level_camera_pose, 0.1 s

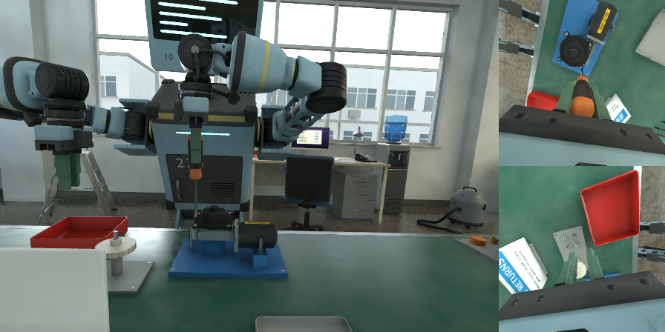R -385 131 535, 0 100 -1, -3 1 100, 19. L -114 66 547, 0 100 0, 21 0 -98, 29. Base. Camera 318, 1 15 99, 100 -4 0
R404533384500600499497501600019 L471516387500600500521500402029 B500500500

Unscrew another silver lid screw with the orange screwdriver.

L471516387501600500470500405000
